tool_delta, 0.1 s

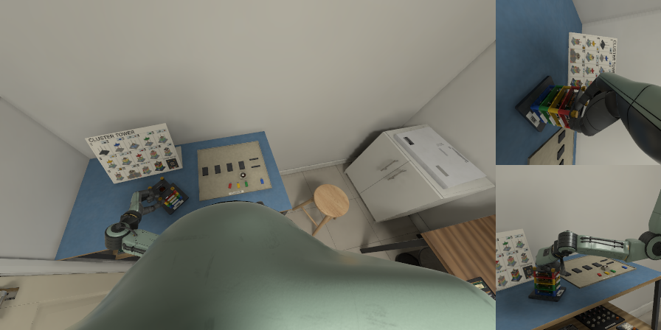R -443 786 290, 46 69 55, -76 0 65, 11, tips 19 35 149, 20 78 150, 8 52 89, -13 48 79. Base. Camera 941, 0 85 53, 100 0 0

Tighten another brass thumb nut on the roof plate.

R500499500497500497501t500500500i500500499m500500500r500500500 B500500500
